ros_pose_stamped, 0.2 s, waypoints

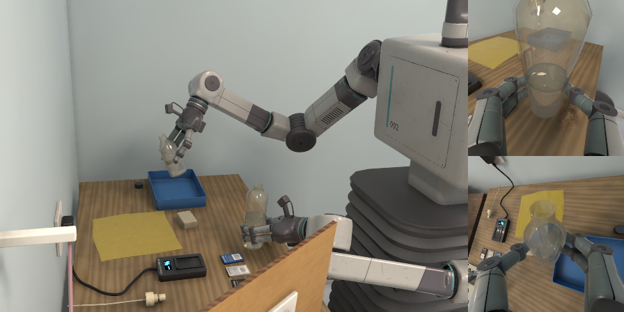R 639 -290 163, 47 39 -79, 24 -92 -31, 42, tips 0 -30 145, 12 28 146, -12 29 146. L 458 -70 56, 46 -80 -39, -87 -50 0, 51, tips 0 35 145, 12 -32 146, -12 -34 147. Camera 820 834 647, -28 -88 -38, -96 27 8
right_pose: {position: {x: 0.6391, y: -0.2904, z: 0.1626}, orientation: {x: -0.943, y: -0.076, z: -0.267, w: 0.185}}
right_gripper: {position: 0.0417}
right_thumb: {thumb_x: 0.0000, thumb_y: -0.0300, thumb_z: 0.1449}
right_index: {index_x: 0.0115, index_y: 0.0285, index_z: 0.1460}
right_middle: {middle_x: -0.0115, middle_y: 0.0291, middle_z: 0.1461}
left_pose: {position: {x: 0.4579, y: -0.0700, z: 0.0556}, orientation: {x: 0.722, y: -0.417, z: 0.477, w: 0.278}}
left_gripper: {position: 0.0511}
left_thumb: {thumb_x: 0.0000, thumb_y: 0.0350, thumb_z: 0.1455}
left_index: {index_x: 0.0115, index_y: -0.0323, index_z: 0.1463}
left_middle: {middle_x: -0.0115, middle_y: -0.0340, middle_z: 0.1466}

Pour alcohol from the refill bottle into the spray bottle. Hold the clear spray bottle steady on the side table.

right_pose: {position: {x: 0.5915, y: -0.2648, z: 0.1696}, orientation: {x: -0.945, y: -0.089, z: -0.229, w: 0.215}}
right_gripper: {position: 0.0269}
right_thumb: {thumb_x: 0.0000, thumb_y: -0.0158, thumb_z: 0.1407}
right_index: {index_x: 0.0115, index_y: 0.0183, index_z: 0.1439}
right_middle: {middle_x: -0.0115, middle_y: 0.0173, middle_z: 0.1436}
left_pose: {position: {x: 0.4579, y: -0.0699, z: 0.0556}, orientation: {x: 0.722, y: -0.417, z: 0.477, w: 0.278}}
left_gripper: {position: 0.0366}
left_thumb: {thumb_x: 0.0000, thumb_y: 0.0186, thumb_z: 0.1422}
left_index: {index_x: 0.0115, index_y: -0.0216, index_z: 0.1446}
left_middle: {middle_x: -0.0115, middle_y: -0.0203, middle_z: 0.1443}
